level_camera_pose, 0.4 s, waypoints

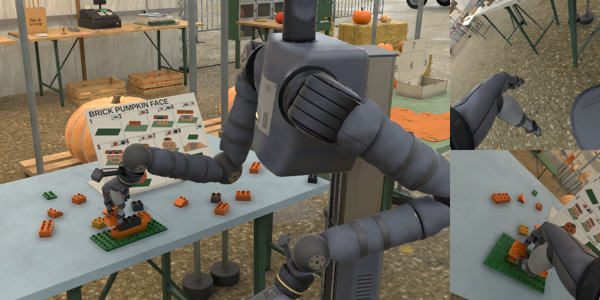R -299 657 1310, -1 100 -1, -65 1 76, 15, tips 15 25 124, 15 65 125, 7 45 63, -10 43 56, -22 42 51. L 69 728 890, 6 100 3, 97 -6 24, 96, tips 15 12 123, 21 -106 124, 4 -106 125, -13 -107 122, -28 -104 102. Base. Camera 1523, 0 34 94, 100 0 0
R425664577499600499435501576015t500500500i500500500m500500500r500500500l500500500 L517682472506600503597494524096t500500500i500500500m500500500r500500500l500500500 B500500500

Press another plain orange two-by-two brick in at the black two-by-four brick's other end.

R425669578499600498435500576000t504534486i507466484
